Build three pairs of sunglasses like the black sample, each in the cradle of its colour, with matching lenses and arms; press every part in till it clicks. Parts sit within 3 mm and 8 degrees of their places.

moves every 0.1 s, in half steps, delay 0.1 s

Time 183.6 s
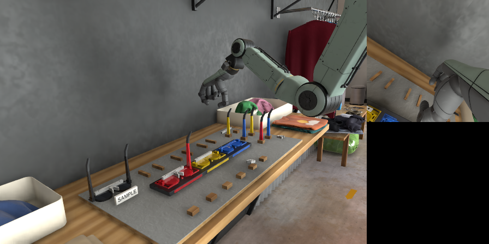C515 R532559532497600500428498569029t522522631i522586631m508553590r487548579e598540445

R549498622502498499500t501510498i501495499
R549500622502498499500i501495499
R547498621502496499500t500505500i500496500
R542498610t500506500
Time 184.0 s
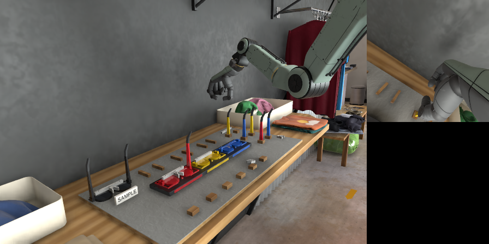C515 R543559559498600499426499567014t523532629i523578630m508553590r487548579e598530464

R539500601501498497500t500501499i501495499m500500499r500500499
R534500590t500498500i500499500m501500500r500500501
R527498578504498499500t499500500m500500501
R526500569t500502499i500498499m499500500r500501500
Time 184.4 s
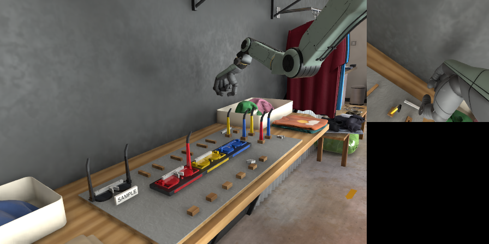C515 R551559581499600499425501566011t522534628i524575630m508553589r487548580e599516482

R523500562t500501500i500501500m499500500r500500499
R517498552502500499500t500502500i500501500r500500499
R510500535502498499500r500499500
R502500516r500500501
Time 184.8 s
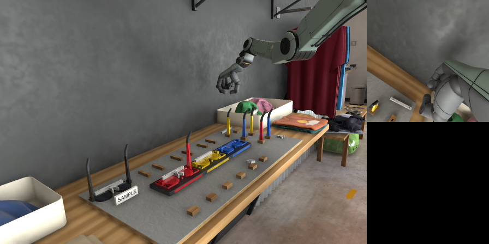C515 R556559594500600499424500565009t522536628i524575630m507552589r487549579e601502493

R499500503
hold
hold
hold
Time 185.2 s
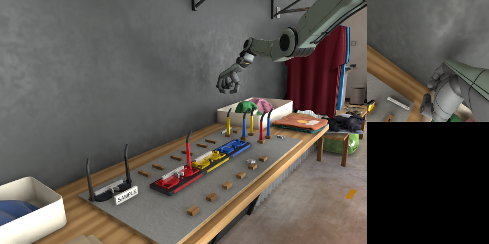C515 R557559595500600500424500565008t522537628i524576630m507552589r487549580e601499495

hold
R500506500
R500514500e500512500
R500526500e500528500
R500538500e500538500
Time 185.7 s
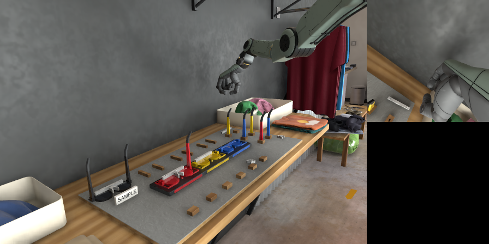C515 R557560595500600500424500565008t522537628i524576630m507552589r487549580e601500495

R500548500e500538500
R500544500e498536501
R500538500e498536501
R500536500e498536501
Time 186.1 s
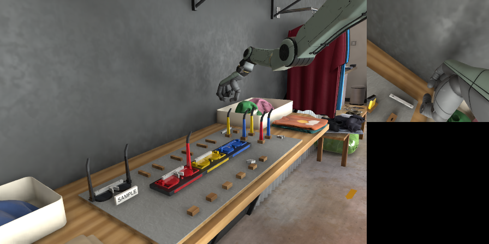C515 R557570595500600500424500565008t522537628i524576630m507552589r487549580e601508495

R500536500e500536500
R500534500e500536500
R500534500e500536500
R500534500e500536500
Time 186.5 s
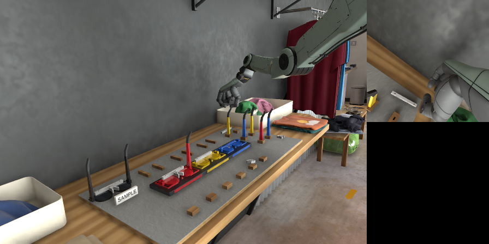C515 R557578595500600500424500565008t522537628i524576630m507552589r487549580e601516495

R500536500e500538500
R500538500e500538500
R500536500e500538500
R500538500e500538500
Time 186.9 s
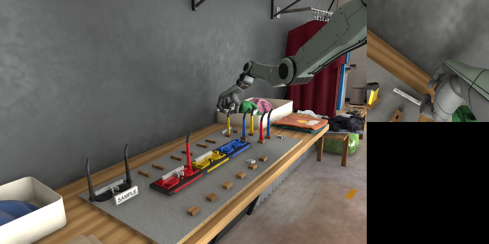C515 R557587595500600500424500565008t522537628i524576630m507552589r487549580e601525495

R500538500e500538500
R500536500e500538500
R500536500e500538500
R500534500e500538500
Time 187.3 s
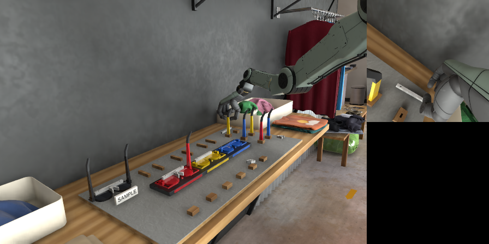C515 R557595595500600500424500565008t522537628i524576630m507552589r487549580e601533495

R500526500e500540500
R500512500e500524500
hold
hold
